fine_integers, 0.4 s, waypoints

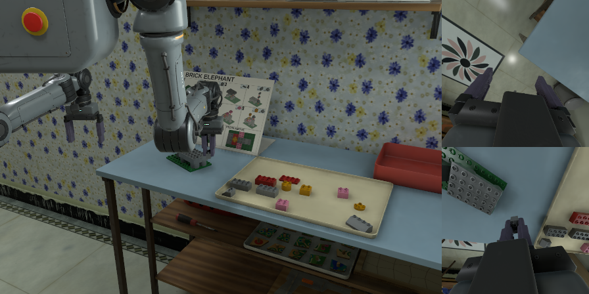R 456 -294 86, -1 0 -100, -7 -100 0, 14. L 446 125 131, 0 0 -100, 0 -100 0, 94. Base. Camera -807 -444 626, 92 8 -38, 8 -100 -1
45630,-29435,8570,31391,-1027,-95,1435,44590,12533,13072,-31408,2,-7,9400,0,0,0

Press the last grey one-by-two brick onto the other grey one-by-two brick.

52934,-22767,9425,30469,-7524,-63,35,44586,12554,13076,-31414,2,2,9400,-4,-9,0
